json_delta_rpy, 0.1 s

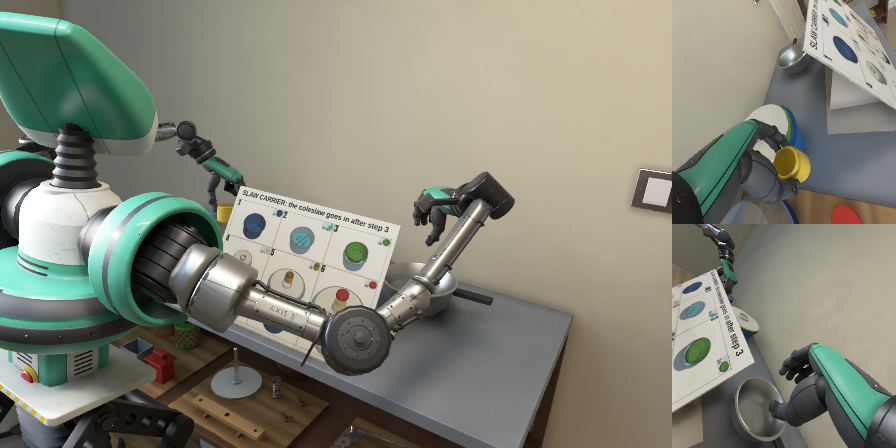R 526 -421 247, 29 33 -90, 57 69 44, 39, tips 15 20 125, 21 74 125, 4 74 125, -13 75 121, -27 77 109. L 533 141 168, -2 0 -100, -54 84 2, 43, tips 15 -17 124, 24 -75 126, 7 -74 125, -10 -43 56, -22 -42 51. Base. Camera -398 -788 617, 79 50 -35, 55 -84 5

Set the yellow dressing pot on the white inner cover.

{"left": {"position": {"x": 19.6, "y": -9.9, "z": 2.4}, "rotation": {"roll": 0.2, "pitch": 0.1, "yaw": 3.8}, "grip": 0.30}}
